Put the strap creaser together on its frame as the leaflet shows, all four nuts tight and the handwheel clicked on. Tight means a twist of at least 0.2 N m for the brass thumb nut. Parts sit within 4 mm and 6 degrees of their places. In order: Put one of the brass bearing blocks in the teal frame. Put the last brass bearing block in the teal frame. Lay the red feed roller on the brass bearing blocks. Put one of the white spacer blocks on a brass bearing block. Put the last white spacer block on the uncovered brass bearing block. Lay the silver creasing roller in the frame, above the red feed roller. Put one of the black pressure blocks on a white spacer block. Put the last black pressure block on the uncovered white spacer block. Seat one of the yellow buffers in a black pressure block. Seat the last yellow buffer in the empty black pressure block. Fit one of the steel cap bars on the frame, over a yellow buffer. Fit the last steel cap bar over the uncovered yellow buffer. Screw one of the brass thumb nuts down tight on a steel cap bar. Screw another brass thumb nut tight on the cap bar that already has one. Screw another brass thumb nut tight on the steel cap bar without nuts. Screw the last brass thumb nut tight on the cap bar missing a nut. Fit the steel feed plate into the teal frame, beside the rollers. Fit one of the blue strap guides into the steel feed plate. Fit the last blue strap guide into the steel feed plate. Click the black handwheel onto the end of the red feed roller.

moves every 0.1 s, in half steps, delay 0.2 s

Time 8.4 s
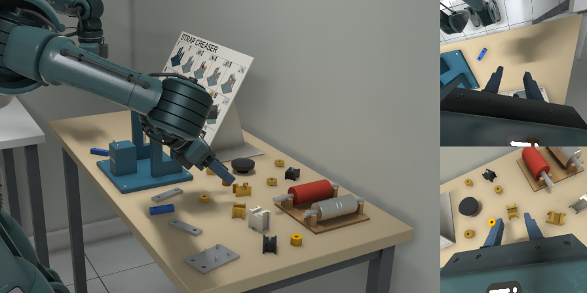C521 R506635554568571519528499404044e485571474 L414609643499600500493500600044e346548674

R523528509500498500500e506496517
R522526507e505498513
R520522506e503502512
R513512503e502500508
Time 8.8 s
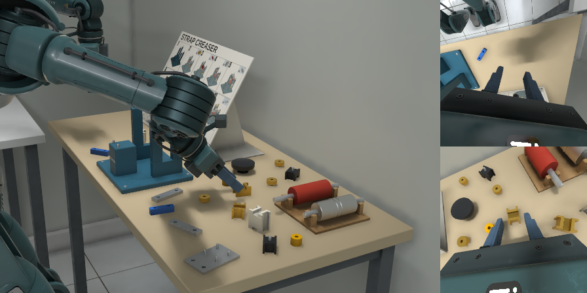C521 R511641556567571520529499404044e486571478 L414609643499600500493500600044e346548673

Re500498502
hold
R498500500500500500473
hold
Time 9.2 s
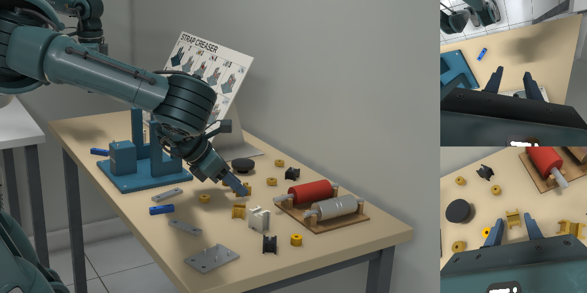C521 R512643557567571520529499404044e486571479 L415609643499600500493500600044e346548673

R500500500
hold
hold
hold
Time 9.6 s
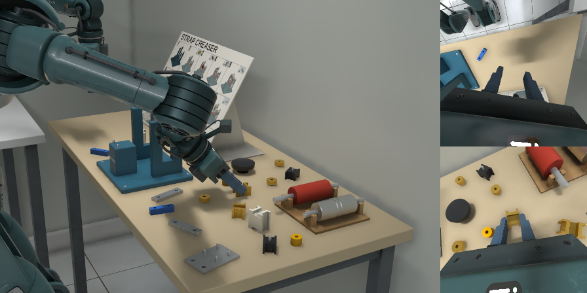C521 R512643557567571520529499404025e486571479 L414609643499600500493500600044e346548674

R500496500
R500474500
R498448502
R490426510
R480416519500498500500e509464504
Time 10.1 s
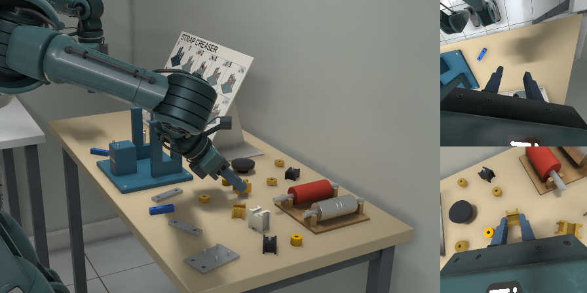C521 R512639557567571520529499404025e486570478 L415609643499600500493500600044e346548674

R464412531500496500500e512462518
R451418540500494500500e513468530
R445418547502494500500e513470540
R445420547502494500500e512468546
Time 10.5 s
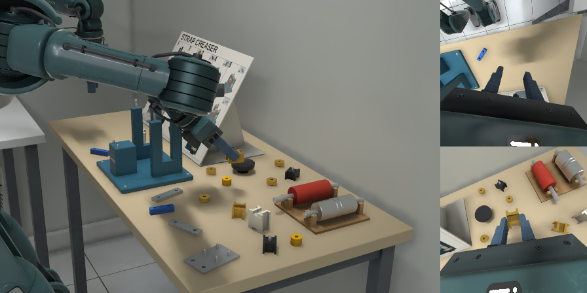C521 R505620562567571522532499405025e489561480 L415609643499600500493500600044e346548674

R443422548500492500500
R441426550500492500500
R437430555500492500500
R431438556500492500500
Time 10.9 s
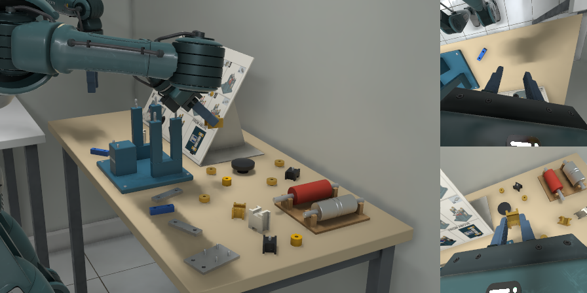C521 R493603572565571526537500407025e491555491 L415609643499600500493500600044e346548673

R424452562500492500500e496478591 Le500502500
R420466565502492502500e488466601 Le500502498
R419488567502492502500e478460603
R417504568500492500500e467456608
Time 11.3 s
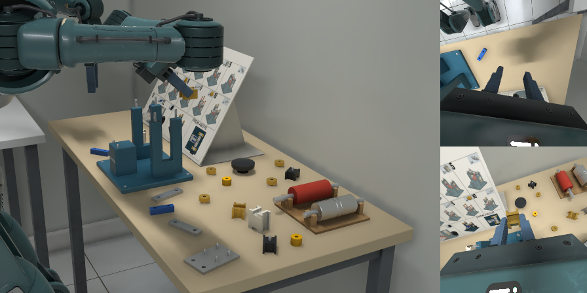C521 R479593583564571529542499409025e491551505 L414609643499600500493500600044e346548674

R416516566500494500500e460474605 Le500498500
R422520563500494500500e454478596
R441524546500494502500e464486568
R463524527
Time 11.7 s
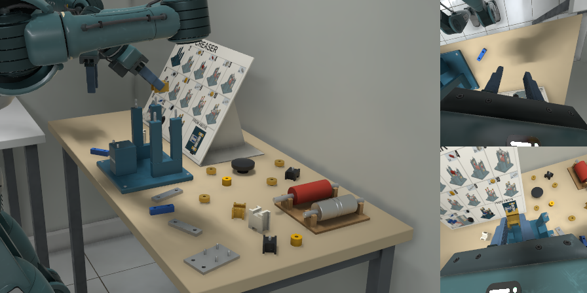C521 R459595599563571532546499411025e482542533 L415609643499600500493500600044e346548674

R484516512
R493510506
hold
hold
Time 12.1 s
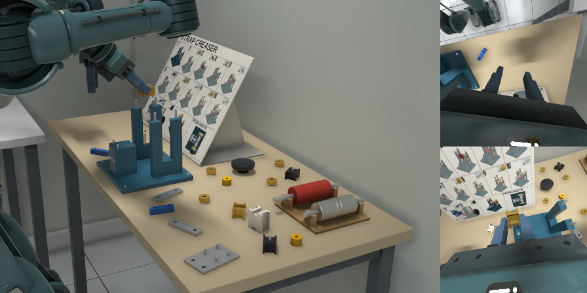C521 R454599603561572533548500412025e478543538 L415609643499600500493500600044e346548673

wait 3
R500502500
R500506498500498498500
R499508496
R499510496500500498500
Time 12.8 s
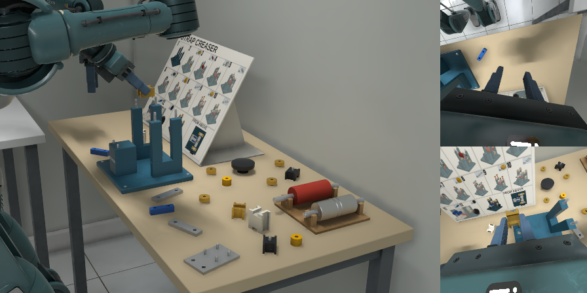C521 R454599603561572533548500412025e478543538 L414609643499600500493500600044e346548673

R502510498
R502510498500500498500
R499510496
R499510496
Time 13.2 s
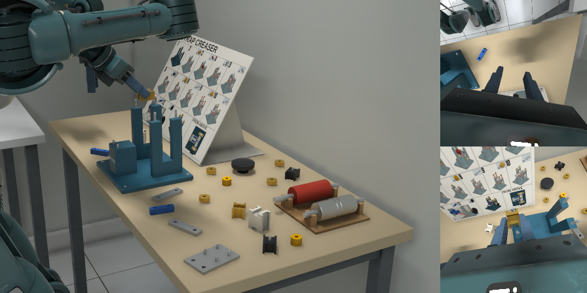C521 R454602602562571533548499412025e478545539 L414609643499600500493500600044e346548673

R500510498
R500510500
R500510500
R500512500
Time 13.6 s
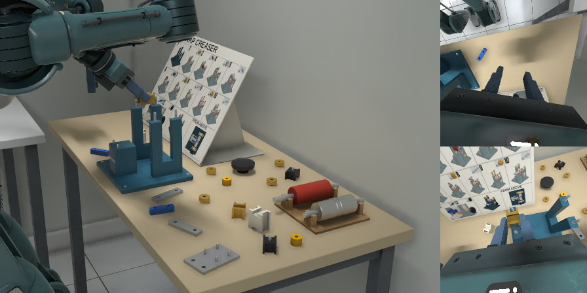C521 R454604601562571533548499412025e478546539 L414609643499600500493500600044e346548673

R500512500
R498510500
R498508500
R500504500
